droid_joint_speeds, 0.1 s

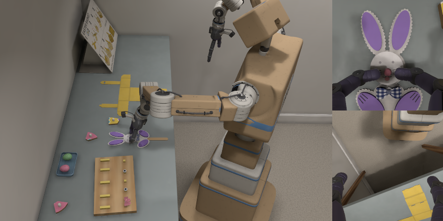R joints 142 29 -105 126 -71 41 99, 288 -193 266, 0 0 -100, 0 100 0, 126, tips 0 -74 146, 0 74 147. L joints 96 33 -116 90 -65 -17 -95, 492 321 19, 31 16 -94, 47 -89 0, 20, tips 0 18 130, 0 -18 131. Torso joints 469. Base. Camera -147 1374 1327, 29 -67 -68, -90 -43 4

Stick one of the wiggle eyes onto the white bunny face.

[0.00, 0.00, 0.00, 0.00, 0.00, 0.00, 0.01, 0.00, 0.000, 0.000, 0.000, 0.000, 0.000, 0.000, 0.35, 0.33, 0.08, 0.38, -0.28, 0.14, 0.02, 0.84, 0.000, 0.000, 0.000, 0.000, 0.000, 0.000, 0.000, 0.000, 0.000, 0.00]
